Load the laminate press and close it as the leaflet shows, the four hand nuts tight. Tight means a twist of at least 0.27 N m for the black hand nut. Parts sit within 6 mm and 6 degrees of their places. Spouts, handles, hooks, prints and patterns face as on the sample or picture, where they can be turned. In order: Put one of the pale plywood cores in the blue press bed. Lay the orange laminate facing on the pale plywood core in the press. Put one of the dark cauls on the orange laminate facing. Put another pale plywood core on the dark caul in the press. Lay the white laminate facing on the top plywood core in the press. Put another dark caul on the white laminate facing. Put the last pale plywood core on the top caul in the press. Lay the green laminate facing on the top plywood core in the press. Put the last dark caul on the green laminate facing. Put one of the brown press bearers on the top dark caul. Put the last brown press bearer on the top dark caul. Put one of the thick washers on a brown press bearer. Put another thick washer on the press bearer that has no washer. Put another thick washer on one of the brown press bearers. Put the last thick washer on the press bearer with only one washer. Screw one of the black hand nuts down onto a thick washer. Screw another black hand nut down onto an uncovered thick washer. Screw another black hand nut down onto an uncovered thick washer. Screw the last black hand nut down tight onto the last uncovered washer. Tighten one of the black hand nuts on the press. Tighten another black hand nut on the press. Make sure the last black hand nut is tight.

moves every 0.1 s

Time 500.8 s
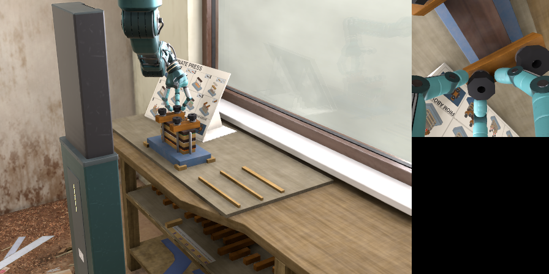C522 R469682793500600500412500547042t500472651i527515652m475514651e452622736

Rm496502501
Rt500498501
Rt500500501
hold
R500499500
R500498500500499501500
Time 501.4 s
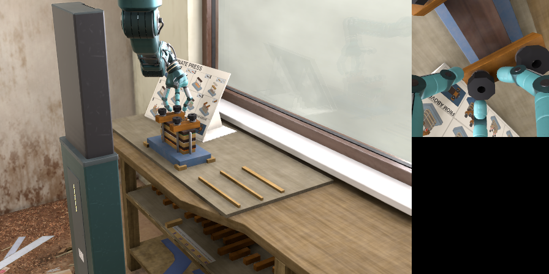C522 R469682793500600500412500548050t500467652i529517652m471517652e452621736

R500494500500492501500
R500489500500486500500
R500482499500489499500
R501478499501496499500t500502500i498499500m502499500
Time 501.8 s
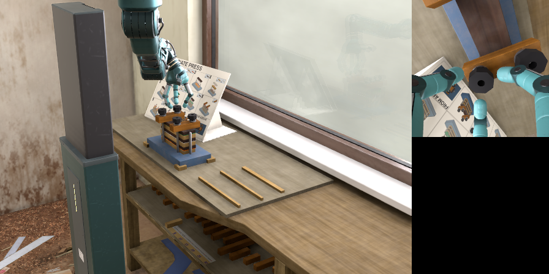C522 R469677794500600500406500535050t500467652i529517652m471517652e451624734

R504486497508497498500t500503499i497498499m504498499
R508496493514494498500t500508497i490494497m510494496
R515500486504488499500t500502500i499499500m502499500
R522499482491482500500t500505499i494497498m506496498
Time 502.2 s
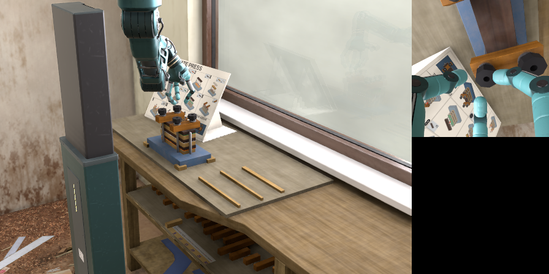C522 R473673791501599510403499526036t500473651i523513650m478513650e452633725

R524499478489476500500t500496502i504502502m496503502
R522501474494473500500
R516501471498471500500
R509500470500471500500
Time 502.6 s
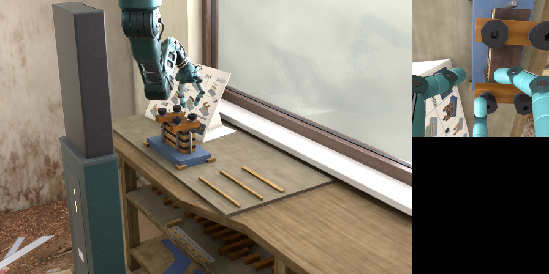C522 R482673780499600500401499488043t500470653i526515652m474515652e456640717

R501499469500471500500
R495500469500471499500
R488500470500471499500
R482500471500471500500
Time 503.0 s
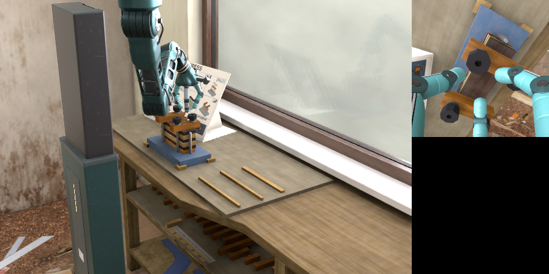C522 R480673767500600500415500448044t500469653i526515652m474515652e455649701

R480500475500475500500
R481500479499481500500
R485500486499487500500
R490500492500492501500
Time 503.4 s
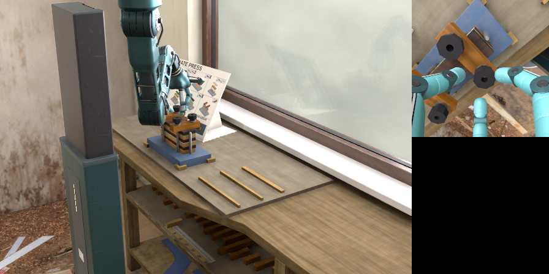C522 R472673758501600500434501425044t500469653i526515652m474515652e453652691

R495501497500496501500
hold
R500500500
hold
hold
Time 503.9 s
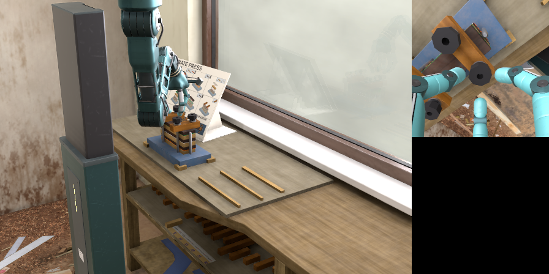C522 R471673757500600500437500423044t500469653i526515652m474515652e453653689

hold
R500501501
hold
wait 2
R500503500
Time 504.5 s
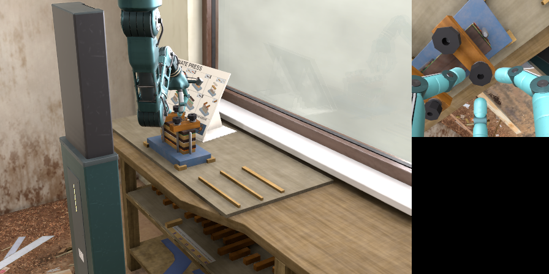C522 R471673757500600500437500423044t500469653i526515652m474515652e453653690

R499508500
R499513500
R500515499
R500514500
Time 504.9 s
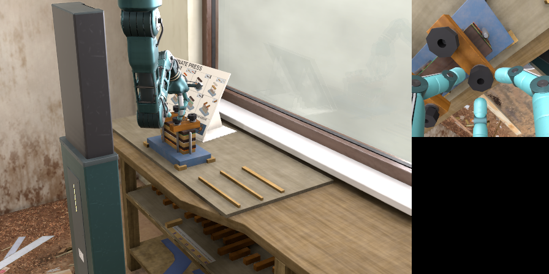C522 R471678757500600500437500423044t500469653i526515652m474515652e452653687

R500512500
R500508500
hold
hold
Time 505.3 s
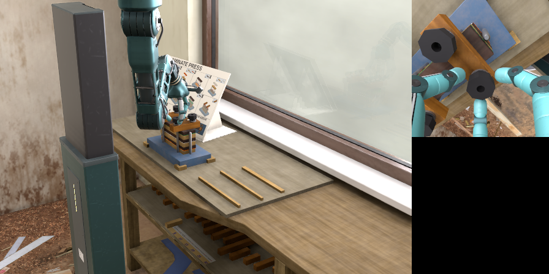C522 R471682758500600500437500423044t500469653i526515652m474515652e452654685

Rt500503500i498499500m502499500
Rt500509500i493496500m507496500
Rt500503499i496498499m503498499
Rt500513495i483490493m516491493
Rt500501500i498499500m502499500
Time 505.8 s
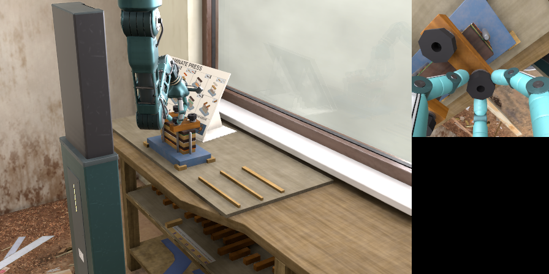C522 R471682758500600500437500423033t500475652i521512651m478512651e452654685

Rt500503499i495497499m504498499
Rt500515494i481489490m519489491
Rt500527486i467481477m532481478
Rt500530483i464479472m536479473
hold
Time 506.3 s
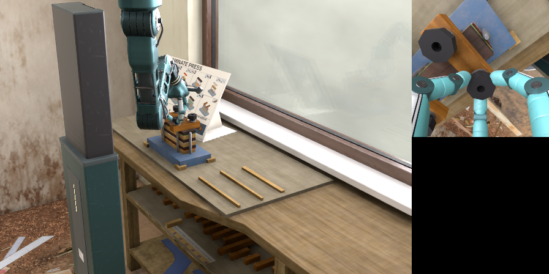C522 R471682758500600500437500423028t500478651i520511651m481511651e452654685

Rm534480474
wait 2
R500499499500512500500
R500499499500524500500
R500500499500530500500
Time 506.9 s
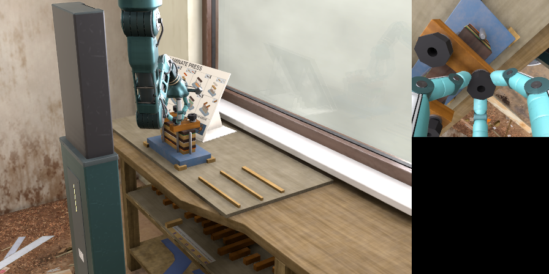C522 R471682758500600500425500434028t500478651i520511651m481511651e452653687

R500499499500529500500
R500499499500518500500
R500499499500507500500
hold
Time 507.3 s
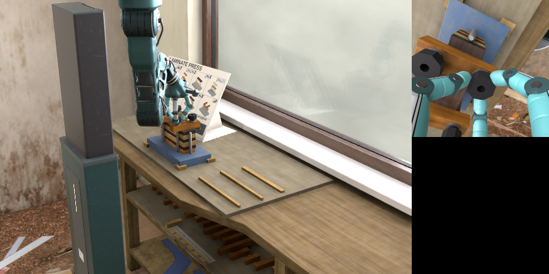C522 R471682758500600500410500456028t500478651i520511651m481511651e451653690

hold
R500499499499513500500
R500499499499525500500
R500499499500530500500
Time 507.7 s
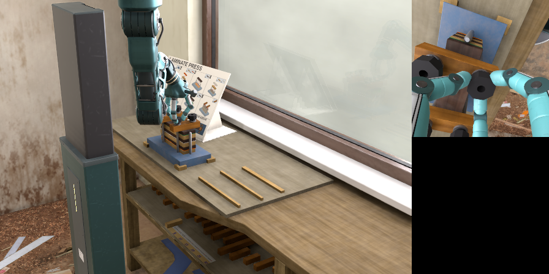C522 R471682758500600500404500472028t500478651i520511651m481511651e451652693

R500499499500529500500
R500499499500519500500
hold
Rt500527484m535482474
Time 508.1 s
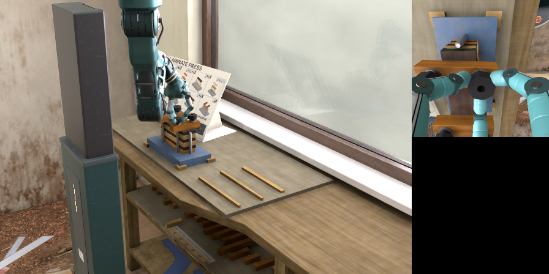C522 R471682758500600500400500498028t500478651i520511651m481511651e451651697

Rm535482474
Rt500521489i471484481m528485482
R500500500500502500500t500508497i489494495m510495495
R500500500500503500500t500499500i500500501m500500501
R500501500500502500500t500499500i501500500m499501500
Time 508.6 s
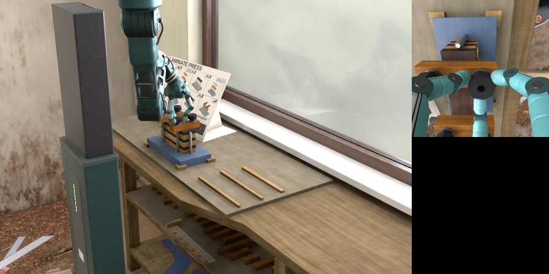C522 R471682758500600500400500499031t500476651i521512652m479512652e451650697

R499501500500500500500t500498500i501501500m499501500
R499501500500498500500i501501499m498501499
R500501500500494500500t500494500i505503500m495503500
R500500499500478500500t500492500i507504500m494504500
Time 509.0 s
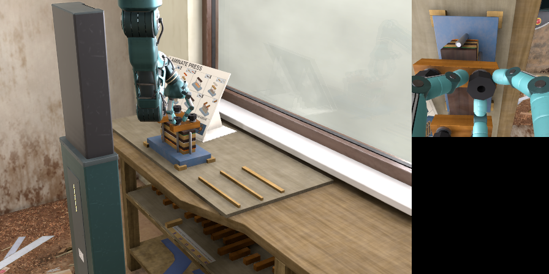C522 R471682758500600500400500491039t500472652i524514652m476514651e451651696

R500500499500460500500m494503501
R500499500500451500500t500496501i503502500
R500499500501449500500t500501501i498499500m501499501
R500500500501449500500t500508501i492495501m507496501
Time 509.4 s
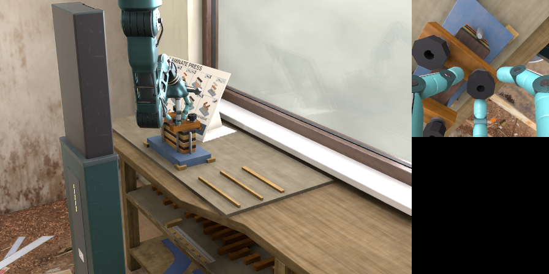C522 R470682758500600500430500428047t500468652i528516652m473516652e452653688

R501500500501452500500t500512500i490495500m510494500
R501500500501469500500t500508500i493496500m506496500
Rt500509496i489494495m511493495
Rt500517492i477487487m523487487
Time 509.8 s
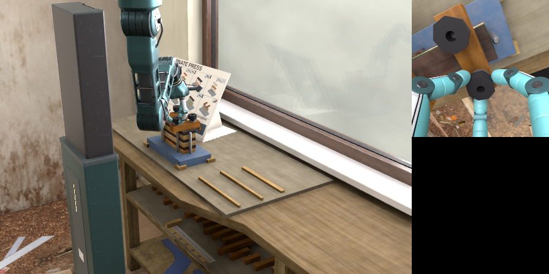C522 R471682758500600500461500408031t500477652i521512652m479512652e453654683

Rt500525486i468482478m532482478
R501499500500503500500t500527484i466480475m534480475
R501499500500516500500t500528484i465480475m535480474
R500499501499530500500t500528483i466480474
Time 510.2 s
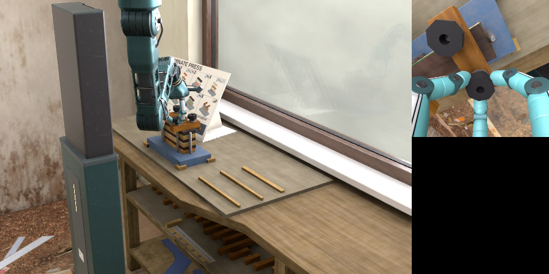C522 R471682757500600500447500415028t500478651i520511651m480511652e453654684

R500499500499538500500t500529483i465480474m536479473
R501499500500538500500m535479473
R501499500500525500500
hold
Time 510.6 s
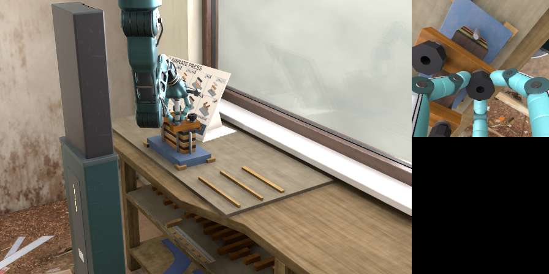C522 R470682757500600500418500443028t500478651i520511651m481511652e451653688

R501498500500503500500
hold
Rt500522488i473484482m528483481
R501499500500503500500t500508497i490494496m511494496
Rt500499500i501500500m500500501
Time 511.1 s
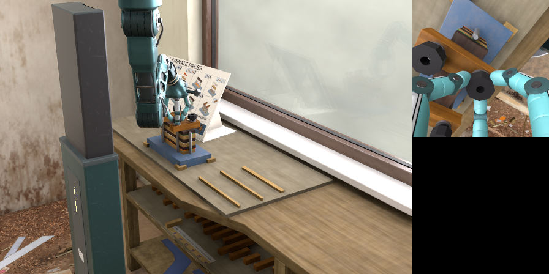C522 R470682757500600500417500444029t500477651i520512651m480511652e451653688

Rt500499500m499501500
R501500500500500500500t500499500i501501500
R501500500500498500500t500498500i501501500m499501499
R500500500500497500500t500494500i504503500m495503499
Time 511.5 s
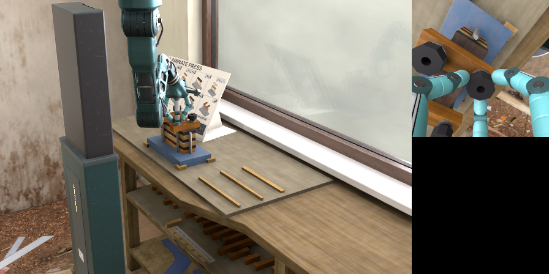C522 R471682758500600500417500444034t500475652i522513652m478513652e451653688

R500500500500497500500t500493500i507504500m493504499
R500500500499495500500t500502500i499499500m502499500
R500500500499495500500t500507501m506497501
R500500500500497500500t500510501i491495501m509495501
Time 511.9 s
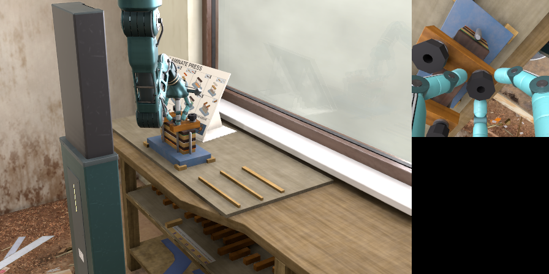C522 R471682758500600499421500439038t500474652i524514652m476514652e452653688

Rt500503499i495497498m504498498
Rt500512494i483490491m516491491
Rt500521488i472484482m527484482
Rt500524487i470483480m530483480
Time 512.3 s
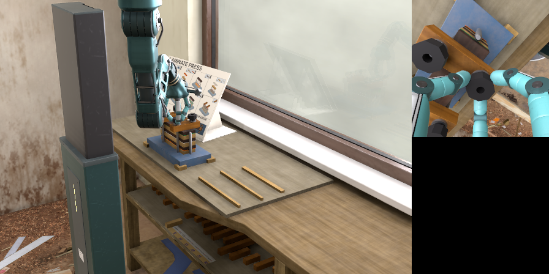C522 R471682757500600500422500438030t500478651i520512651m480512651e452653688

Rt500525486i468482478m532482478
Rt500526485i467481477m532481477
R500498501t500527485m533481477
Rt500527484i466480475m533480476
Rt500528484
Rt500529483i465480473m534480474
Rm534480474
Rm534480474
R501497501500509500500m534479474
R501497501500527500500
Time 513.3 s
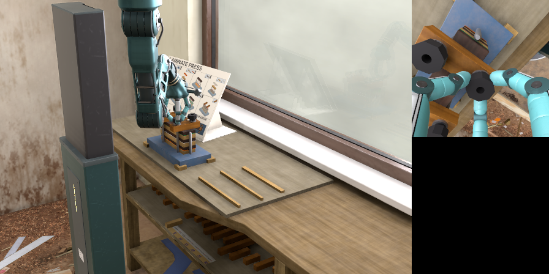C522 R471682757500600499419499442028t500478651i520511651m480511651e452653688

R500498501500540500500
R500498501500546500500
R501497501500537500500
R501497500500521499500t500529483i465479474m534479475
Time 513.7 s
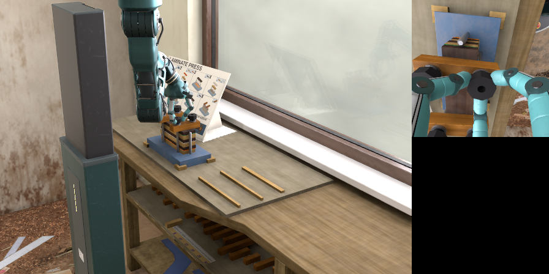C522 R471682758500600500400500492028t500479651i521512651m482511651e451651696

Rt500527484i463478473m532480476
hold
hold
R499499498500500500500
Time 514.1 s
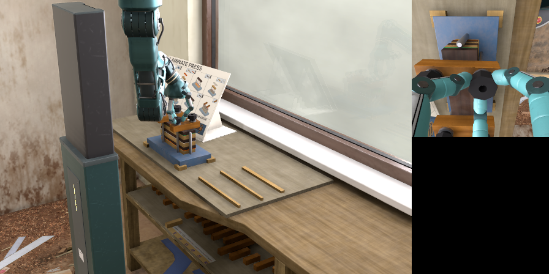C522 R471682758500600500400500497027t500480651i522513652m482510650e451651697

hold
hold
Ri462477471m531481476
Rt500517492i475485486m520488488
R499498498500503500500t500503499i495497499m504498499
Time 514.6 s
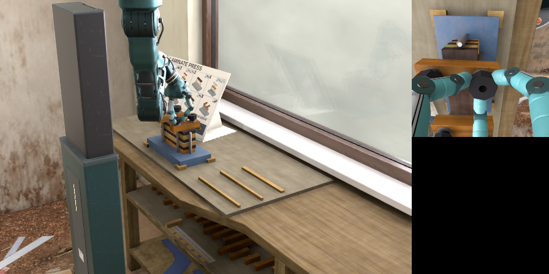C522 R471682758500600500400500496028t500480651i522513652m482510651e451651697

R499498498500504500500t500499500i501500500m499500500
R499498498t500499500
Rt500499499i501501499m499501499
Rt500499499i502501499m499501499
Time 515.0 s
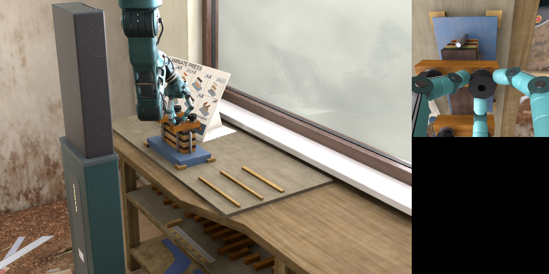C522 R471682758500600500400500499033t500476651i524514652m479512651e451650697

Rt500493500i506504500m494504500
Rt500490501i505503501m492505501
Rt500491501
Rt500496501m496502501
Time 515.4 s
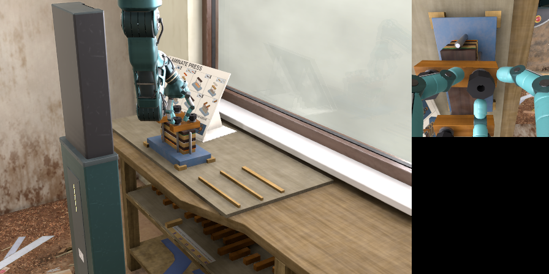C522 R471681758500600500400500499049t500467652i529516652m472516652e451650697

hold
hold
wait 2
R500497500500497500500
R500492500500490500500
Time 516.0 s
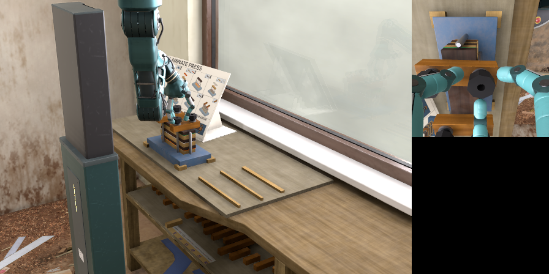C522 R471681758500600500400500495050t500467653i529517652m471517652e451650697

R500487500500487500500
R500481499500491500500
R502480500500495500500t500501500i499499500
R505487503500493500500t500506498i493496498m506496498
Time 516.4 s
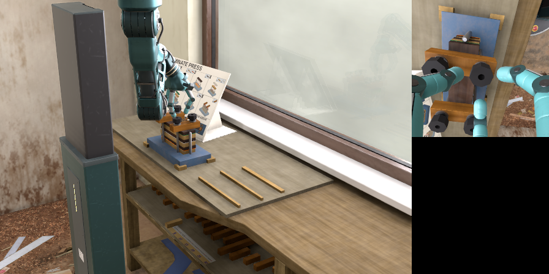C522 R471673758500600500402500482049t500467653i528516652m471517652e451650698

R508496506501489500500t500501500i499500500m500500501
R511500507500485500500t500506498i493496497m507496498
R513500507500483500500t500499501i502501501m499501501
R513499507500482500500
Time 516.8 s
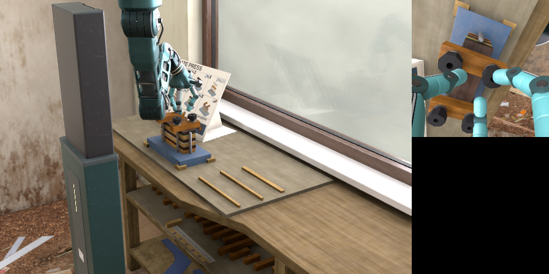C522 R476673761500600500408500461040t500471652i524514651m475514652e453650698

R513500507500482500500t500497501
R513500508500482500500
R513500508501483500500
R513500508501482500500
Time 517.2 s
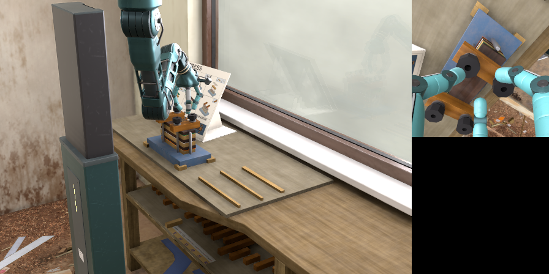C522 R481673764500600500421500438045t500469652i527515652m473515652e456650698

R512500507500483500500
R510500506500486500500
R507500504501490500500
R505500503501493500500
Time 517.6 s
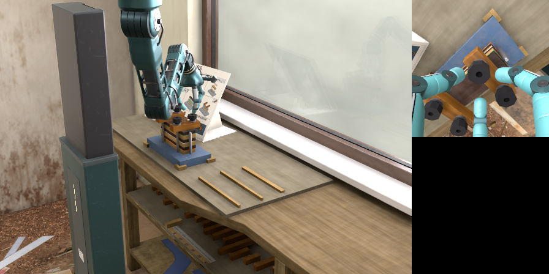C522 R485673766500600500435500424045t500469652i527515652m473515652e458649699

R503500502500496500500
hold
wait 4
R499500499
hold
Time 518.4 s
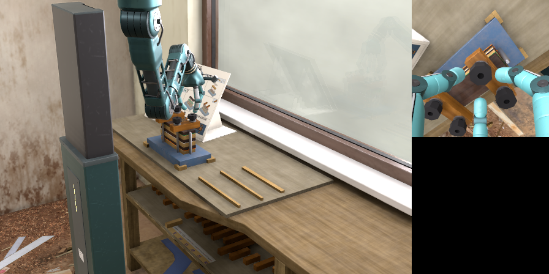C522 R486673767500600500436500423045t500469652i527515652m473515652e459649699

hold
hold
R501505500
R501509500
R500513499
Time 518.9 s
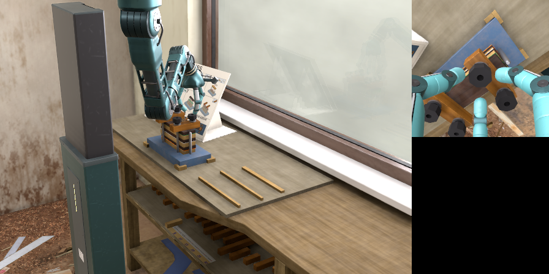C522 R486675767500600500436500423045t500469652i527515652m473515652e459650698

R500515499
R500515500
R500512500
R500508500
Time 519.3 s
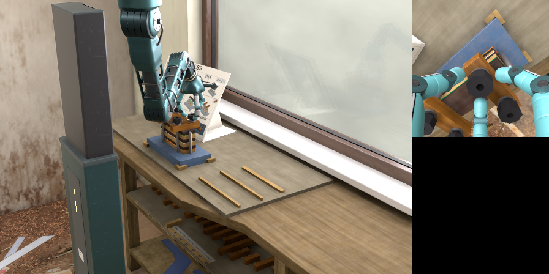C522 R486681766500600500436499423045t500469652i527515653m473515652e458651695

hold
hold
Rt500502500i498499500m502499500
Rt500508500i493496500m507496500
Rt500504500i498499500m502499500
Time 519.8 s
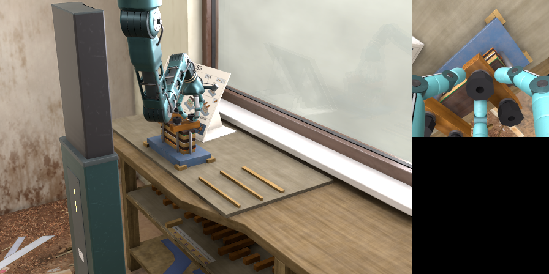C522 R486682766500600500436500423041t500471652i525514653m475514652e458651695

Rt500509497i488493495m511493495
Rt500502500i498499500m502499500
Rt500504501m499501501
Rt500509497i488493495m512493495
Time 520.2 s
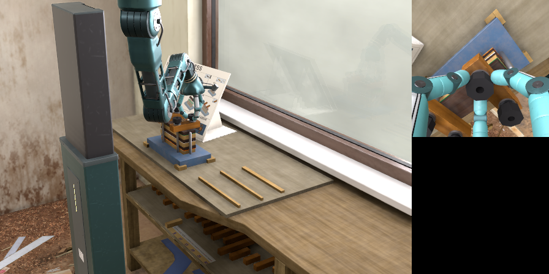C522 R486682766500600500436500423033t500476652i522512652m478513652e458651695

Rt500521489i473484483m528484483
R500500500500499500500t500523487i470483480m531482480
Rt500519490i475486485m526485485
Rt500522488i472484481m530483480
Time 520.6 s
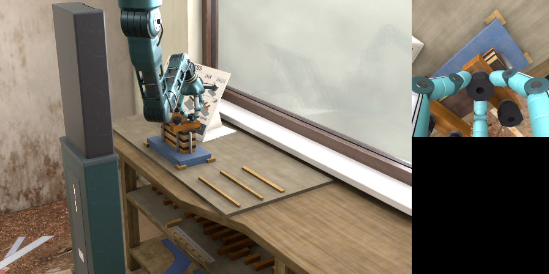C522 R486682766500600500437500422029t500478651i519511651m479512651e458651695

R499499500
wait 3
R499499500500516500500
R499499500500532500500t500523487i470483479m532482478
R499499500500539499500t500525486i468483478m533481477
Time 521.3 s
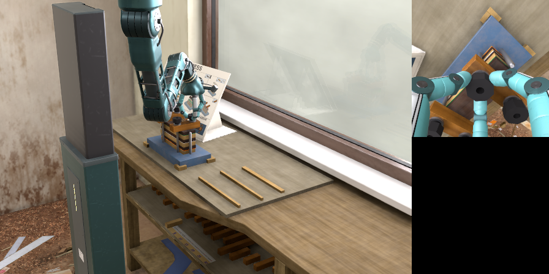C522 R486682766499600500422499438028t500478651i519511651m479512651e457650697

R499499500500537499500t500527484i465481474m536479473
R500499501500523500500i465481474
R500499501500509500500i465481474
Ri465481474
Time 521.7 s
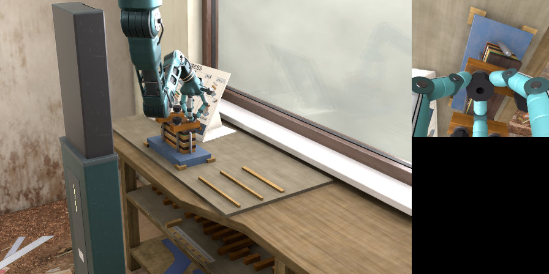C522 R486682766500600500405500468028t500479651i519511651m480512651e457649701

hold
R500499501500503500500
R500499501500516500500i465481474
R500499501500530500500i465482474
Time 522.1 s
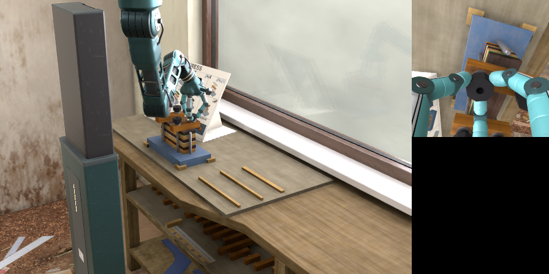C522 R486682766500600500403500477028t500479651i519511651m480512651e457648702

R500499501500538500500i465482474
R500499501500537499500i465482474
R500499501500524499500i465482474
Ri465482474
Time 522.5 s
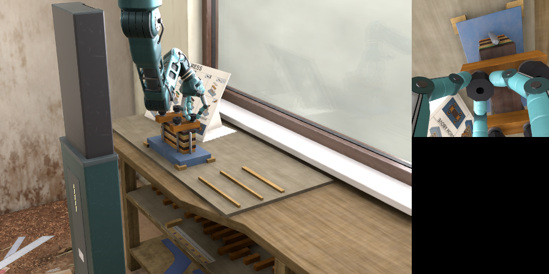C522 R486682766500600500403500523028t500479651i519511651m480512651e457645708

Ri465482474
R501499501500501500500i465482474
Rt500521489i472486482m529484481
R501499501500502500500t500507497i490495496m511494496
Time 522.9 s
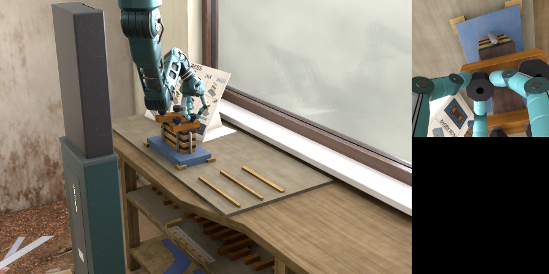C522 R486682766500600500403500524028t500478651i519511651m479512651e457645709

R501500501t500499500i500500501m500500501
Rt500499500i501500500m499501500
R501501501500499500500t500499500i501500500m499501500
R501501501500498500500t500499499i501501499m498501499
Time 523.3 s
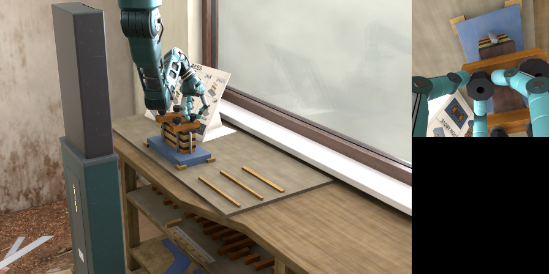C522 R486682766500600500403500524034t500476652i522513652m478513652e457645709

R500501501500494500500t500494500i505503500m495503500
R500501500500477500500t500492500i507504500m494504500
R500500500500457500500t500493501i507504500m495503501
R500499499500447500500t500496501i504502501
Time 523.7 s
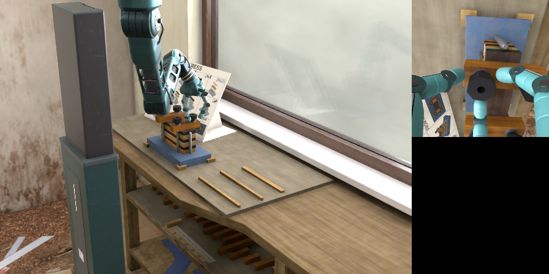C522 R486682767499600500402499481048t500468652i528516652m472516652e457647704

R500499499500446499500t500501501i498499501m502499501
R500500499500446499500t500508500i492495500m507496500
R501500500501449500500t500511500i489494500m511494500
R501500500501468500500t500503499i495497498m505497498
